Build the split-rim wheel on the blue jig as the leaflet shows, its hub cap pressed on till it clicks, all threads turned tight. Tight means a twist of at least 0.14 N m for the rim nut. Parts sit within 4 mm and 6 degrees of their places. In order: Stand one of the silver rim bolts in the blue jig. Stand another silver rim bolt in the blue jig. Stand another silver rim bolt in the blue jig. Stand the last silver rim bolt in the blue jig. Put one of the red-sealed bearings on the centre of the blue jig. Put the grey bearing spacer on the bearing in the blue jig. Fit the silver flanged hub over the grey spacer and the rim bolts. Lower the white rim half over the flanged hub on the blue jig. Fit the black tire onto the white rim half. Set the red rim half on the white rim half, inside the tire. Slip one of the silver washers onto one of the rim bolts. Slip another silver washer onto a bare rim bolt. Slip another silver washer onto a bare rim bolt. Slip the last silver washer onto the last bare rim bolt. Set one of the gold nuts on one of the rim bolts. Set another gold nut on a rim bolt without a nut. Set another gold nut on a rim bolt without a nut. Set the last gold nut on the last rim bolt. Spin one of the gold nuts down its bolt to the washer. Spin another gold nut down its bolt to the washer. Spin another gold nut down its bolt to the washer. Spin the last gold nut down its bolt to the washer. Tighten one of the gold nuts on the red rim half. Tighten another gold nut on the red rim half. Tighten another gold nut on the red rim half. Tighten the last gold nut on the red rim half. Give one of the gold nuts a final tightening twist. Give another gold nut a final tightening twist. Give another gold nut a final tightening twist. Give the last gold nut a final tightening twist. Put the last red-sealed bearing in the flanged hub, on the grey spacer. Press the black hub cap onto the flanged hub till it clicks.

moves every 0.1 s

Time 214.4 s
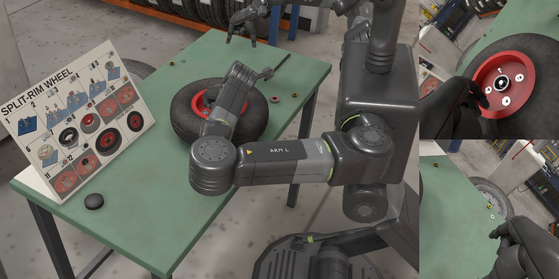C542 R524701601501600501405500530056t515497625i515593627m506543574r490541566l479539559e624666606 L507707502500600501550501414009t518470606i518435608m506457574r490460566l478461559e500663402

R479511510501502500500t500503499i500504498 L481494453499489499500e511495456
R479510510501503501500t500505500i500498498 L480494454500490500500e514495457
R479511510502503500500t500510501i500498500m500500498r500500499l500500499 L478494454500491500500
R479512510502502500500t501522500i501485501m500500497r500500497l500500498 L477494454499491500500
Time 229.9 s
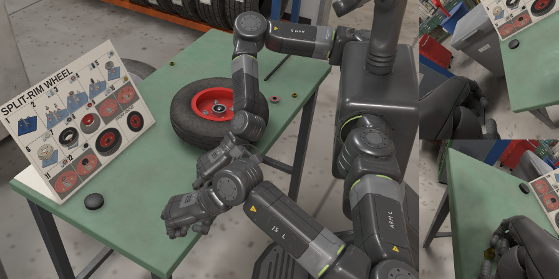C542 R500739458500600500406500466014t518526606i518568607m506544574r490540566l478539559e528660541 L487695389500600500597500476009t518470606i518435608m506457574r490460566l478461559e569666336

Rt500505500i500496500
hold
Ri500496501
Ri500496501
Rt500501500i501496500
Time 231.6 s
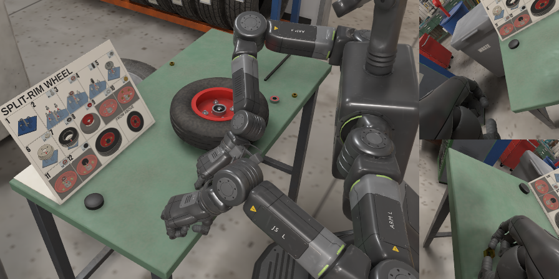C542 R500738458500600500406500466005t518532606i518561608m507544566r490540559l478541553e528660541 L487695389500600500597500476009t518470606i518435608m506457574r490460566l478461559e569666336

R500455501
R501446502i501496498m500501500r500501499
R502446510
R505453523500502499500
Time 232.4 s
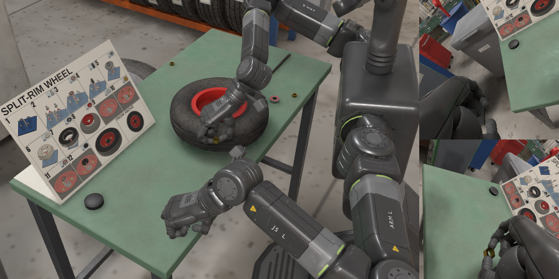C542 R503708478500600499404499473005t518533606i518561608m507545565r490542558l478541552e539641562 L487695390500600500597500476009t518470606i518435608m506457574r490460566l478461559e569666336

R508499558501507499500
R509498557500506499500
R509500557500506500500e538503544
R508503556501506500500e538505538
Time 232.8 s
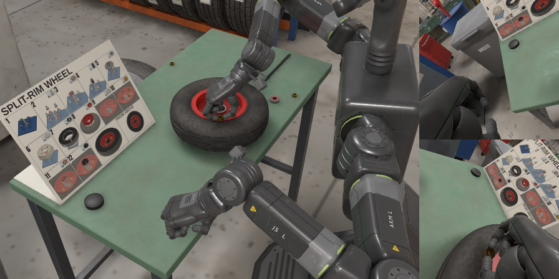C542 R506708502500600499402500482005t518533606i518561608m507545565r490542558l478541552e553642581 L487695389500600500597500476009t518470606i518435608m506457574r490460566l478461559e569666336

R507513546501505500500e531511531
R504526528500503500500e515517518
R502528512
R501515503
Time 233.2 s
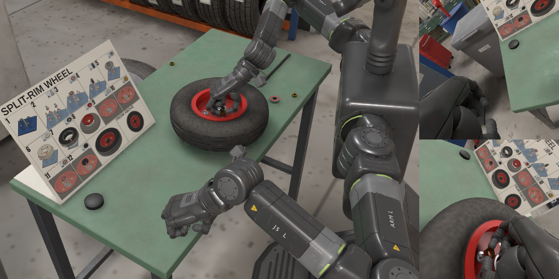C542 R508717515500600500401500487005t518533606i518561608m507545565r490542558l478541552e561648590 L487695390500600500597500476009t518470606i518435608m506457574r490460566l478461559e569666336

hold
hold
R500499501
R500500502
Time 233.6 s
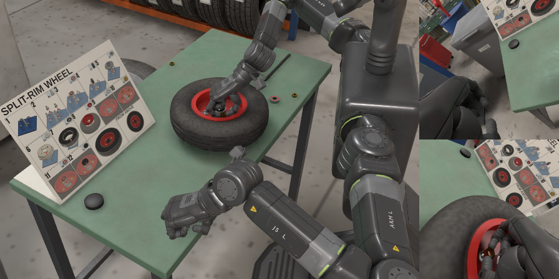C542 R508718515500600500401500487005t518533606i518561608m507545565r490542558l478541552e561648590 L487695389500600500597500476009t518470606i518435608m506457574r490460566l478461559e569666336

R500502502
R500503501
R500504501
R500504501t499502499r500501500
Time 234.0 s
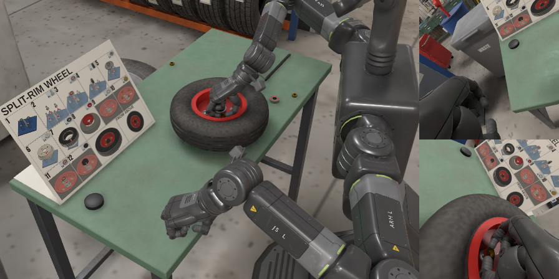C542 R508719515500600500401500487005t518533606i518561608m507545565r490542558l478541552e561649590 L487695389500600500597500476009t518470606i518435608m506457574r490460566l478461559e569666336

R500503501
R500503501
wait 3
Rt500501500i500498499
Rt500501500i500499500
Rt500499500i500501500
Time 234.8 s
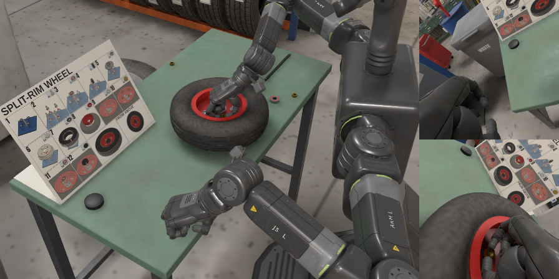C542 R508720515500600500401500487006t518532606i518561608m507545565r490542558l478541552e561650590 L487695389500600500597500476009t518470606i518435608m506457574r490460566l478461559e569666336

Rt500498500i500502500
Rt500497501i500503500
Rt500498500
hold
Rm500499504r500498503l500499502
Rm500499507r500499505l501498503
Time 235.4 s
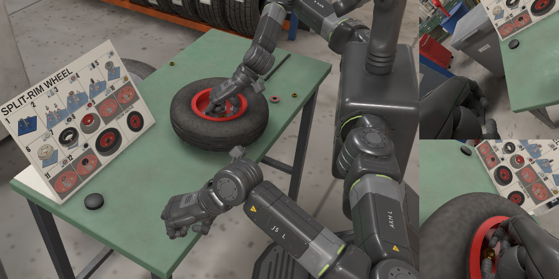C542 R508720515500600500401500487010t518529606i518564608m507544566r490542558l478541553e560650590 L487695389500600500597500476009t518470606i518435608m506457574r490460566l478461559e569666336

Rm500499507l501499505
Rm500500505r500500503
Rr500500502l500500503
Rr500500502
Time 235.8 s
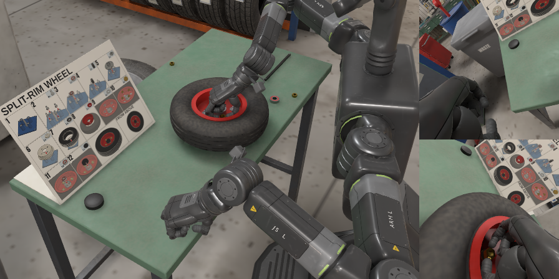C542 R508720515500600500401500487010t518529606i518564608m507544573r490541564l479539559e560650590 L487695389500600500597500476009t518470606i518435608m506457574r490460566l478461559e569666336

Rr500500502
Rm500500501l500500501
R501496501r500499501
R501481501r500499501
R500465502
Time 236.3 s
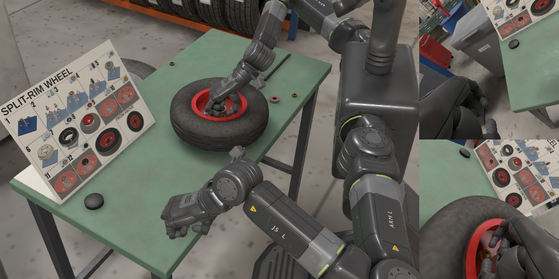C542 R508715515500600500401500487010t518529606i518564608m507544574r490540566l479539559e561649590 L487695389500600500597500476009t518470606i518435608m506457574r490460566l478461559e569666336

R498454506
R495453513500501499500i500501500
R491467524500507499500
R486486534500514500500i499501500e515494507
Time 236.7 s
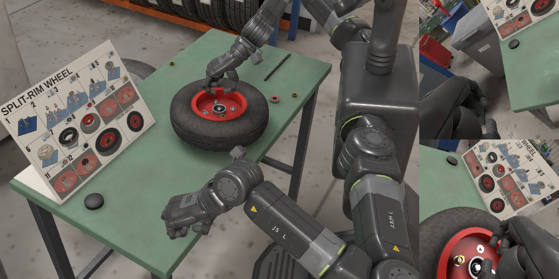C542 R505700522500600500400500493010t518529606i518565608m507544574r490540566l479539560e568641592 L487695389500600500597500476009t518470606i518435608m506457574r490460566l478461559e569666336

R482502543500518500500
R479509548500519500500t500499500
R479513551500519500500
R479513551500519500500i500501500
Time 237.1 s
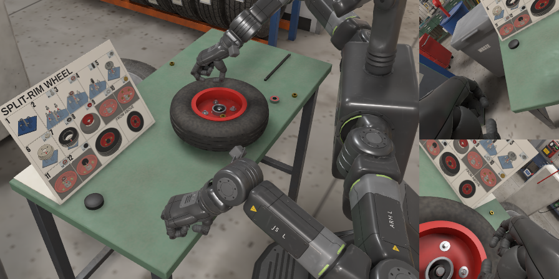C542 R497704542501600500402501521011t518528606i517565608m507544574r490540566l479539560e573644596 L487695389500600500597500476009t518470606i518435608m506457574r490460566l478461559e569666336

R479513550500518500500
R478513550501518500500t500499500e501505502
R479514550501518500500
R479512549501518501500
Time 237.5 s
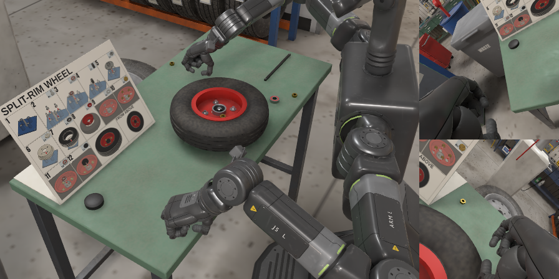C542 R489709560501600500409501542012t518528606i517566608m507544574r490540566l479539560e574647597 L487695389500600500597500476009t518470606i518435608m506457574r490460566l478461559e569667336

R479512550500519501500
R479513549500519500500i500501500
R479513550501518500500
R479513550501518500500t500499500
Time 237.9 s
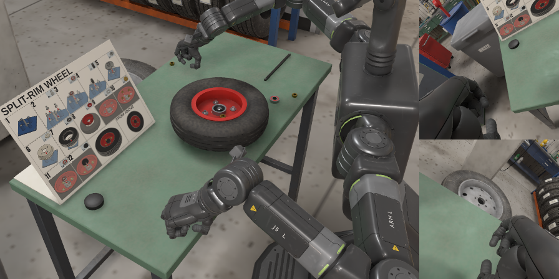C542 R479715583501600500426501567013t518527606i517567608m507544574r490540566l479539560e570651596 L487695390500600500597500476009t518470606i518435608m506457574r490460566l478461559e569667336

R479512549500518501500
R479512549500519501500
R479513549501518501500
R479513548501518500500i500501500
